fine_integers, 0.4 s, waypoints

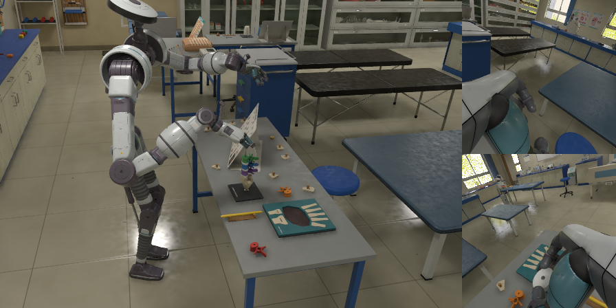R 608 -303 322, 53 48 -70, 65 -76 -3, 19, tips 24 30 133, 25 85 135, 9 56 79. L 692 402 398, 67 -25 -70, -34 -94 0, 31, tips 24 -23 135, 24 -94 137, 9 -54 93. Base. Camera 607 -2115 1210, -4 89 -46, 100 6 3
60838,-30337,32201,-24919,-9044,-10413,1927,2407,3047,13334,2536,8466,13513,866,5561,7879,69230,40227,39776,27364,-4832,11391,3080,2356,-2291,13503,2415,-9398,13722,855,-5424,9260,0,0,0

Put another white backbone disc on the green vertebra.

59590,-24536,31851,-24790,-9202,-10330,425,2457,3347,13184,2586,8066,13463,863,5565,7902,69238,40137,39620,27379,-4930,11359,3097,2454,-2161,13526,2400,-9388,13650,856,-5479,9181,-2,20,1
